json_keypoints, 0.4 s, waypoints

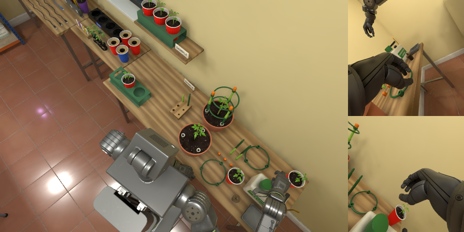R 415 -459 1104, 47 -1 -88, 88 -3 47, 13, tips 13 27 104, 20 52 105, 5 52 105, -9 34 55, -18 33 50. L 221 -127 838, 9 -46 -88, -18 87 -47, 15, tips 13 -26 104, 20 -53 105, 5 -53 105, -8 -34 56, -18 -33 50. Base. Camera -18 -147 2091, 37 24 -90, 59 -81 3
{"right": {"points": [358.3, -457.5, 1209.7, 400.3, -458.6, 1096.2, 429.0, -459.6, 1111.5], "thumb": [12.8, 27.2, 103.9], "index": [20.2, 52.4, 105.1], "middle": [4.9, 52.3, 105.1], "ring": [-8.6, 33.8, 55.5], "little": [-18.3, 33.2, 49.5]}, "left": {"points": [209.9, -72.3, 944.6, 217.7, -112.2, 830.4, 224.0, -142.2, 846.5], "thumb": [12.6, -26.0, 104.3], "index": [19.6, -53.3, 105.0], "middle": [5.1, -53.2, 105.3], "ring": [-8.1, -34.0, 55.6], "little": [-18.0, -32.7, 50.3]}, "base": [0.0, 0.0, 0.000]}

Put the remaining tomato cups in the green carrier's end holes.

{"right": {"points": [357.9, -456.5, 1209.9, 399.9, -457.7, 1096.4, 428.7, -458.7, 1111.7], "thumb": [12.9, 27.7, 104.0], "middle": [4.2, 53.1, 105.1], "ring": [-8.6, 33.9, 54.6], "little": [-17.7, 33.0, 48.9]}, "left": {"points": [208.9, -71.2, 945.3, 217.5, -111.1, 831.2, 223.7, -140.6, 847.0], "thumb": [12.7, -25.8, 104.3], "index": [19.9, -53.5, 105.3], "middle": [5.0, -53.1, 105.5], "ring": [-8.1, -34.0, 56.0], "little": [-17.8, -32.7, 50.9]}, "base": [-6.5, -93.5, 0.013]}
